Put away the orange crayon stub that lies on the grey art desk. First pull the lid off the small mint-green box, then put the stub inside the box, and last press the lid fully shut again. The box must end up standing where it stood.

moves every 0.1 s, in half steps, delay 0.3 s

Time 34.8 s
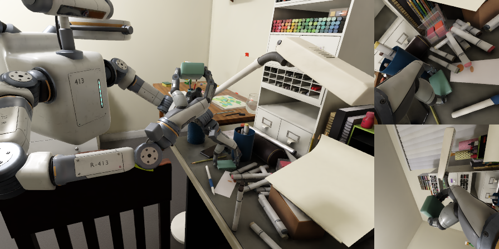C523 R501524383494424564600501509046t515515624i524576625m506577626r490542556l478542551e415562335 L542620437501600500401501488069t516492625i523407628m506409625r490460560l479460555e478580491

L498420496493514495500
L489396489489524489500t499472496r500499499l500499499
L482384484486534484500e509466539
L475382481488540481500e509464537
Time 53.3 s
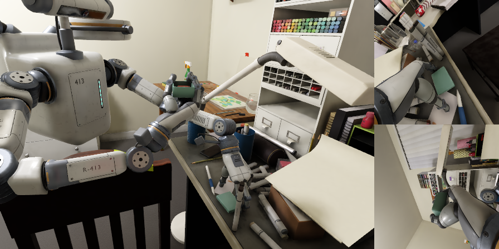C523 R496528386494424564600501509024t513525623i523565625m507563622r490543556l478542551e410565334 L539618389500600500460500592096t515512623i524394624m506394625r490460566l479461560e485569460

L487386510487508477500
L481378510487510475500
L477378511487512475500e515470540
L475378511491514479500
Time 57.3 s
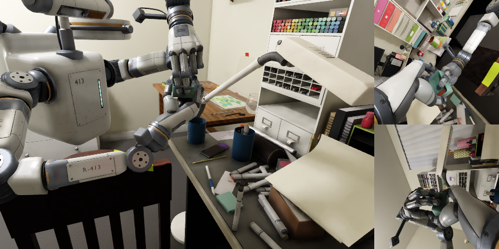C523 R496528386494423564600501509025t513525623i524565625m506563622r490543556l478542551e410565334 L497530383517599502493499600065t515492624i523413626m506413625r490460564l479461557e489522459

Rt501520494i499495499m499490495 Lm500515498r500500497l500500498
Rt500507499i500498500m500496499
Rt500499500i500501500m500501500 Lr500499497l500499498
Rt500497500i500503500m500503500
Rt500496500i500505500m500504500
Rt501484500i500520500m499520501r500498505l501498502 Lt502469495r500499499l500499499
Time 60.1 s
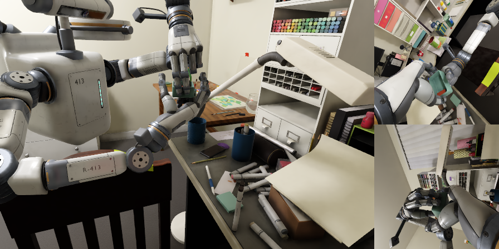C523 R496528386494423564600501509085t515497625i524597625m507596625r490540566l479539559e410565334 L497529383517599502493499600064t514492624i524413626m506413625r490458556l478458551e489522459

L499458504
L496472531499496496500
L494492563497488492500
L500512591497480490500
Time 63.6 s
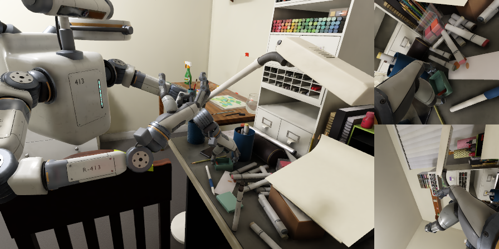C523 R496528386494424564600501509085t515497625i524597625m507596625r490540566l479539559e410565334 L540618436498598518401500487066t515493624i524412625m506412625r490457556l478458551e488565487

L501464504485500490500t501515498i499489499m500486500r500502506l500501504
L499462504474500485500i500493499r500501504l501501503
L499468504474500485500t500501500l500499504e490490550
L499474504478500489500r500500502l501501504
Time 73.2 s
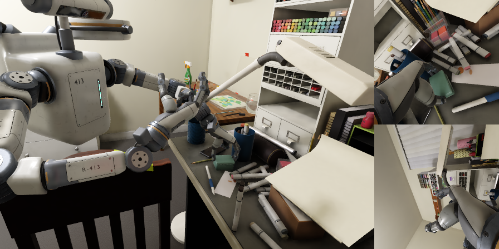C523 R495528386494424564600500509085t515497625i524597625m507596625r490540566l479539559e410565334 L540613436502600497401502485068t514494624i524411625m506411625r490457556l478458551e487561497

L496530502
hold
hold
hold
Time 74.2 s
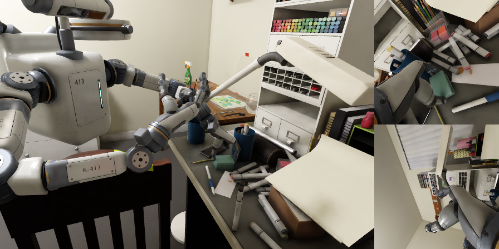C523 R496528386494424564600501509085t515497625i524597625m507596625r490540566l479539559e410565334 L540613436501600498401501485068t514494624i524412625m506411624r490457556l478458551e487562497

hold
hold
hold
L500506500
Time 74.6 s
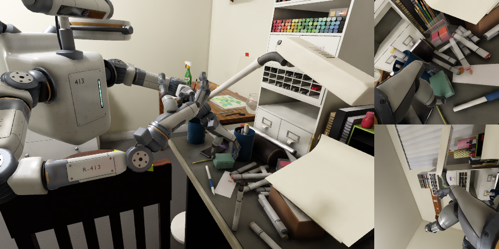C523 R496528386494424564600501509085t515497625i524597625m507596625r490540566l479539559e410565334 L540611437501600498401501485068t514494624i524412625m506411625r490457556l478458551e488560497

L500510500
L500512500
L502510500
hold
hold
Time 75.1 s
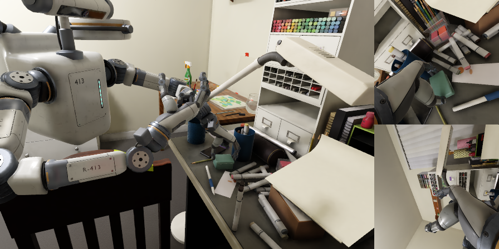C523 R496528386494424564600501509085t515497625i524597625m507596625r490540566l479539559e410565334 L540612436501600498401500485068t514494624i524412625m506411625r490457556l478458551e488560497

L500500500t502465495i499517499m499516498
Lt501488500i500506500m500505500
L500500502t500501500i500499500m500499500
Lt500503500i500497500m500497500
L500500500t500504500i500495500m500495500
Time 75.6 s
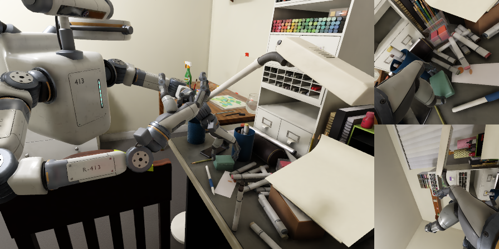C523 R496528386494424564600501509085t515497625i524597625m507596625r490540566l479539559e410565334 L540613436501600498401501485068t514494624i524412625m506411625r490457556l478458551e487560497

L500496500t501516498i500484499m500483500r500502503l500501503
L500484500t501518497m500485500r500501503
L500468500500500498500t501512498m500490500r500502506l501502506
L494452503499500492500t500503500l500501503
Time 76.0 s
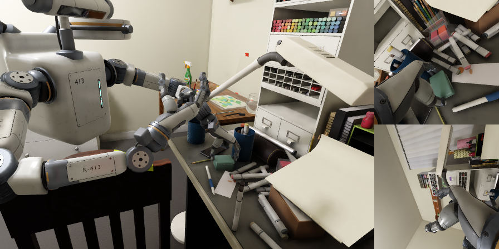C523 R496528386494424564600501509085t515497625i524597625m507596625r490540566l479539559e410565334 L540613437501600498401501485077t514499624i524407625m506407625r490457556l478458551e487560497

L485438506496500486500t500499501
L465428513493500477500r500500502l500500502
L446424519490500469500r500500502
L439432524492500471500r500500502
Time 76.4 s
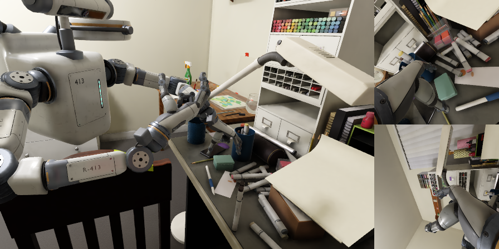C523 R496528386494424564600501509085t515497625i524597625m507596625r490540566l479539559e410565334 L539605437505600497401504485096t515514622i524394624m506393625r490459562l478460556e488558498

L442446522493500477500r500500502l501500502
L458462516496500484500e491484521
L473474510497500492500
L488486504r500501501
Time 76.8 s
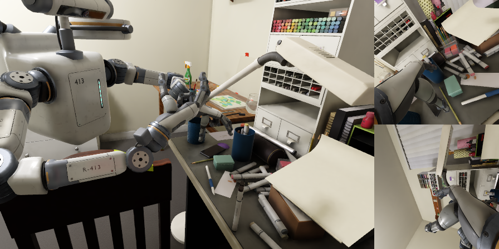C523 R496528386494424564600500509085t515497625i524597625m507596625r490540566l479539559e410565334 L528589441526596491404524484096t515513623i524394624m506393625r490459564l478461558e484555508

hold
hold
hold
hold
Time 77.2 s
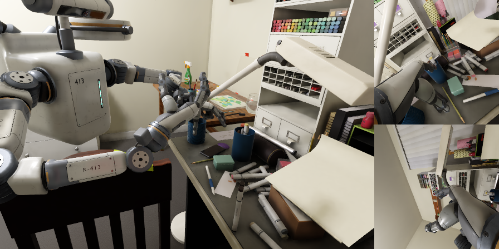C523 R496528386494424564600501509085t515497625i524597625m507596625r490540566l479539559e410565334 L523584442532594489406530483096t515513623i524394624m506393625r490460566l479461559e483553512

hold
hold
hold
hold
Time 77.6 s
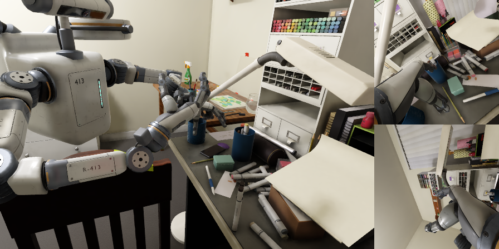C523 R496528386494424564600501509085t515497625i524597625m507596625r490540566l479539559e410565334 L523584442531594489406529483096t515513623i524394624m506393625r490460566l479461559e483553512

hold
hold
hold
hold
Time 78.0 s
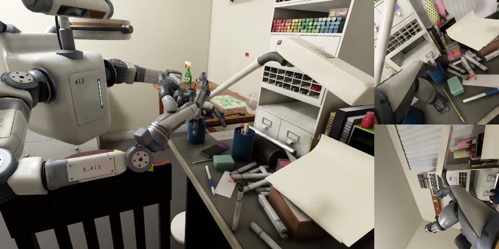C523 R496528386494424564600501509085t515497625i524597625m507596625r490540566l479539559e410565334 L523584442531594489406529483096t515513623i524394624m506393625r490460566l479461559e483553512

done
